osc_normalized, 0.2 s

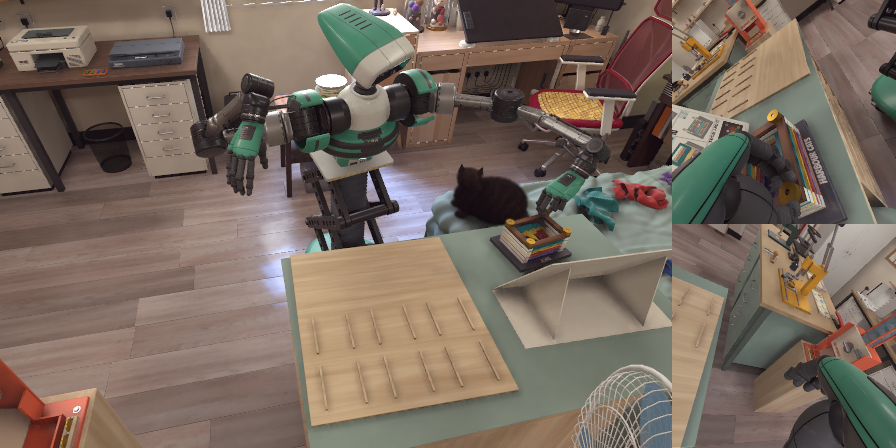R 327 -449 308, 0 0 -100, 76 -65 0, 96, tips 15 -12 123, 21 106 124, 4 106 125, -13 107 122, -28 104 102. L 582 377 101, 1 0 -100, -6 100 0, 16, tips 15 -31 124, 24 -63 125, 7 -63 126, -10 -43 56, -22 -42 51. Base. Camera 1212 -638 925, -68 32 -66, 42 91 0

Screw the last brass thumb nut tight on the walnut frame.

[0.000, 0.000, 0.000, 0.000, 0.000, 0.000, -1.00, 0.000, 0.000, 0.000, 0.000, 0.000, 0.000, 0.000, 0.000, 0.000, 0.000, 0.000, 0.000, 0.000, 0.000, 0.000, 0.001, 0.002, 0.001, -0.001, 0.002, -0.325, 0.97, 0.000, 0.000, 0.000, 0.000, 0.000, 0.000, 0.000, 0.000, 0.000, 0.000, 0.000, 0.000, 0.000, 0.000, 0.000, 0.000, 0.000, 0.000]
